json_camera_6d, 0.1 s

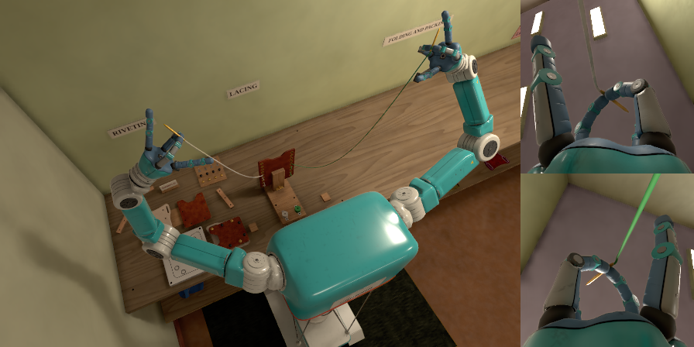R 435 -320 828, -76 -6 -65, 59 37 -72, 0, tips 0 -6 112, 80 0 120, 0 6 112, -80 0 120. L -175 -83 731, 73 -60 -34, -8 -56 82, 0, tips 0 6 110, 88 0 116, 0 -7 111, -86 0 117. Base. Camera 1379, -5 -54 -84
{"right": {"position": [0.435, -0.320, 0.828], "rotation": [-0.282, 0.927, 0.245, 0.591, 0.370, -0.717], "gripper": 0.000, "thumb": [0.000, -0.006, 0.112], "index": [0.080, 0.000, 0.120], "middle": [0.000, 0.006, 0.112], "ring": [-0.080, 0.000, 0.120]}, "left": {"position": [-0.175, -0.083, 0.731], "rotation": [0.683, 0.571, 0.455, -0.078, -0.563, 0.823], "gripper": 0.000, "thumb": [0.000, 0.006, 0.110], "index": [0.088, 0.000, 0.116], "middle": [0.000, -0.007, 0.111], "ring": [-0.086, 0.000, 0.117]}, "base": [0.000, 0.000, 0.000]}

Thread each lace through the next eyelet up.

{"right": {"position": [0.446, -0.336, 0.791], "rotation": [-0.337, 0.922, 0.192, 0.621, 0.371, -0.690], "gripper": 0.000, "thumb": [0.000, 0.000, 0.108], "index": [0.079, 0.000, 0.120], "middle": [0.000, 0.000, 0.108], "ring": [-0.080, 0.000, 0.120]}, "left": {"position": [-0.182, -0.095, 0.681], "rotation": [0.751, 0.514, 0.415, -0.046, -0.586, 0.809], "gripper": 0.000, "thumb": [0.000, 0.003, 0.108], "index": [0.087, 0.000, 0.116], "middle": [0.000, -0.002, 0.107], "ring": [-0.087, 0.000, 0.116]}, "base": [0.000, 0.000, 0.000]}
